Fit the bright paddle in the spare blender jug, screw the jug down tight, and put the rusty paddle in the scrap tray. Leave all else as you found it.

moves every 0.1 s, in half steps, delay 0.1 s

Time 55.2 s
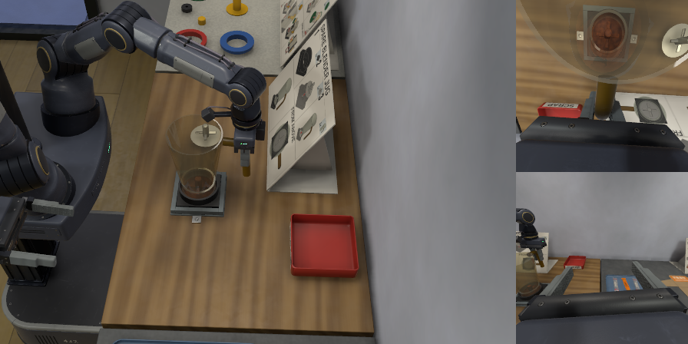C549 R416718393599515496499486401110e355664459 L496765484500600499497501600021e428696520

L472500589503420501500
L457498585503418501500
L445500577501418502500
L435498566501420502500
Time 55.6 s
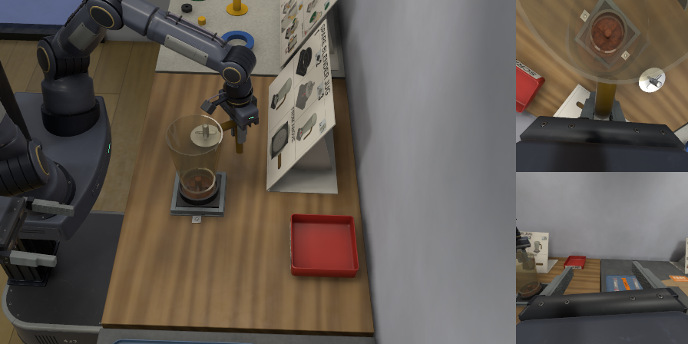C549 R416718393599515497499486401110e355664459 L490765503501600499438501578021e420685527

L426498555501420502500
L417498544501418502500
L413498530501418502500e427466493
L413496517501422502500e426474487
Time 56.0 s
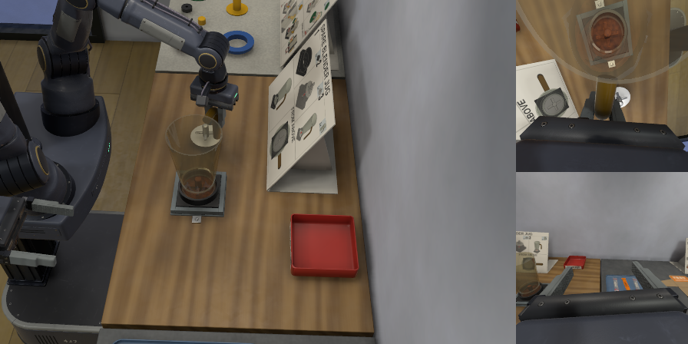C549 R416718393599515496499486401110e355664459 L474765514501600500403501526021e406675530

L422494502501430502500
L430492494501436502500
L440492489499446503500
L455488487497458503500
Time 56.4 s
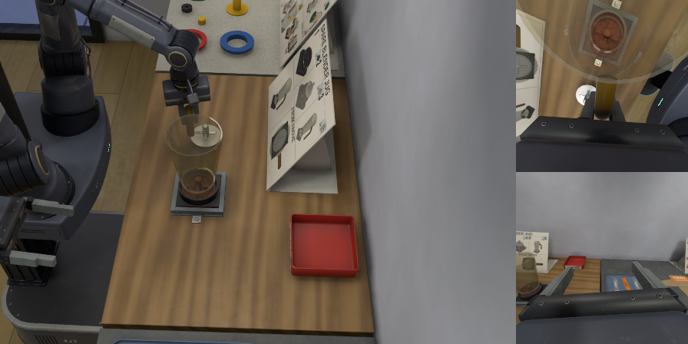C549 R416718393599515496499486401110e355664459 L458764514501600501403501474021e390671527

L464480488496466502500
L474474490496476502500
L483472492496486500500
L494476496497492499500
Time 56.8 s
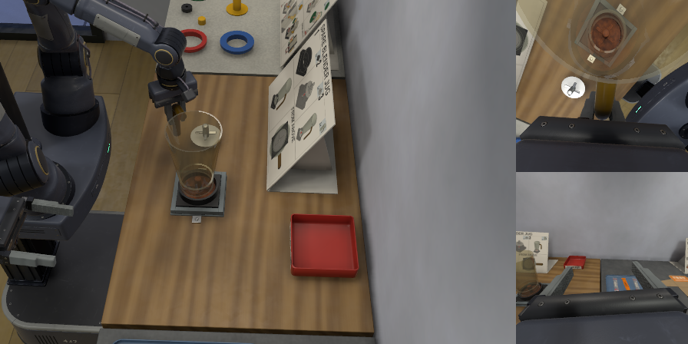C549 R416718393599515496499486401110e355664459 L451761511499600501412499452021e382670525

hold
hold
L498498501497500497500
hold
